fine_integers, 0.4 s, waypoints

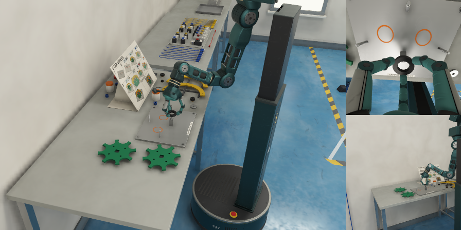R 318 294 97, 0 0 -100, -20 -98 0, 46, tips 0 -31 152, 27 16 152, -27 16 152. Base. Camera -336 1587 1053, 37 -74 -56, -89 -46 2
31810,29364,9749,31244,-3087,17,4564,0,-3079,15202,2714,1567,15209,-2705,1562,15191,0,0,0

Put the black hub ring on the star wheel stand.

31803,29427,7777,31261,-3077,8,3117,0,-1555,14675,817,269,14396,-876,503,14421,0,0,0
